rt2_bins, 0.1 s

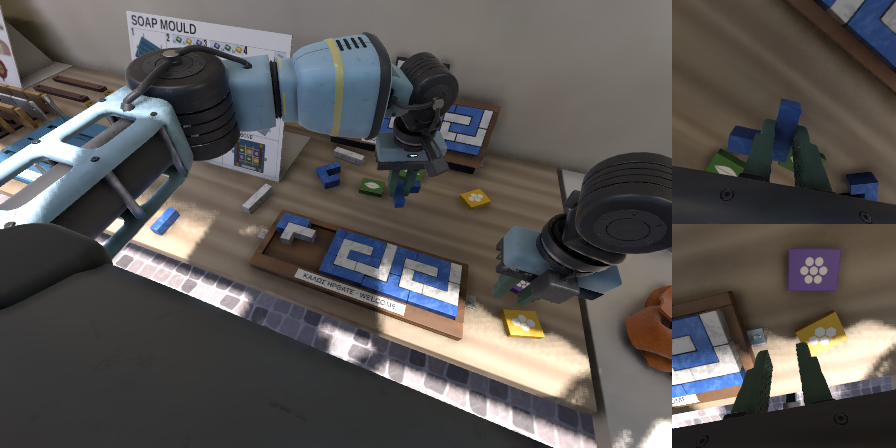R 422 -166 933, 0 0 -100, 1 -100 0, 25. L 582 46 928, 1 0 -100, -38 92 -1, 18. Base. Head 21 53. Camera 172 26 1329, 56 22 -80, 36 -93 0

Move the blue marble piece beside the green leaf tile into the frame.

0 128 128 128 128 128 128 196 115 140 131 127 128 147 234 128 128 128 128 128
